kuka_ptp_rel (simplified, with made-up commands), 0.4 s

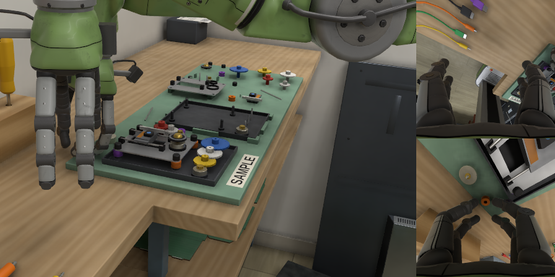R joints -37 48 8 35 154 98 37, 575 200 32, 9 15 -98, -86 50 -1, 23, tips 18 -19 147, 18 19 147, -18 19 147, -18 -19 147. L joints 30 -19 88 45 116 153 -154, 434 404 143, 0 0 -100, 51 -86 0, 126, tips 18 74 147, 18 -74 147, -18 -74 147, -18 74 147. Torso joints 740. Base. Camera 121 814 374, 32 -86 -40, -92 -38 6

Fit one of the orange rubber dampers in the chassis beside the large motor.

R: PTP_REL {A1 0.02, A2 0.71, A3 -0.65, A4 -0.71, A5 0.38, A6 -0.83, A7 0.30}
R: GRIP(16.7)
R: SET_thumb({thumb_x 0.0, thumb_y 4.0, thumb_z 0.0})
R: SET_index({index_x 0.0, index_y -4.0, index_z -0.1})
R: SET_middle({middle_x 0.0, middle_y -4.0, middle_z -0.3})
R: SET_ring({ring_x 0.0, ring_y 4.4, ring_z -0.3})
L: PTP_REL {A1 -0.01, A2 0.11, A3 -0.07, A4 -0.06, A5 0.01, A6 -0.02, A7 0.03}
